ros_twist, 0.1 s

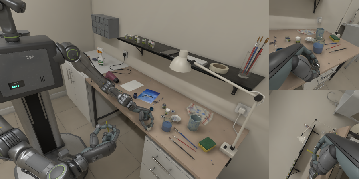R 656 194 319, -71 68 19, 69 72 -2, 0, tips 21 45 127, 23 62 129, 8 53 74, -12 50 67, -26 49 61. L 582 554 31, 63 -11 -77, -17 -98 0, 25, tips 18 -31 148, 28 -74 150, 8 -76 149, -11 -48 73, -25 -47 66. Camera 1072 -53 795, -63 58 -53, 65 76 6

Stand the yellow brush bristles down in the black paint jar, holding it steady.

right_twist: {linear: {x: 0.000, y: 0.000, z: 0.000}, angular: {x: 0.00, y: 0.00, z: 0.00}}
right_gripper: {position: 0.001}
right_thumb: {thumb_x: 0.000, thumb_y: 0.000, thumb_z: 0.000}
right_index: {index_x: 0.000, index_y: 0.000, index_z: 0.000}
right_middle: {middle_x: 0.000, middle_y: 0.000, middle_z: 0.000}
right_ring: {ring_x: 0.000, ring_y: 0.000, ring_z: 0.000}
right_little: {little_x: 0.000, little_y: 0.000, little_z: 0.000}
left_twist: {linear: {x: 0.008, y: -0.044, z: 0.184}, angular: {x: -0.02, y: 0.01, z: -0.17}}
left_gripper: {position: 0.010}
left_thumb: {thumb_x: 0.000, thumb_y: 0.000, thumb_z: 0.000}
left_index: {index_x: 0.000, index_y: 0.000, index_z: 0.000}
left_middle: {middle_x: 0.000, middle_y: 0.000, middle_z: 0.000}
left_ring: {ring_x: 0.000, ring_y: -0.009, ring_z: -0.009}
left_little: {little_x: -0.002, little_y: 0.001, little_z: -0.010}
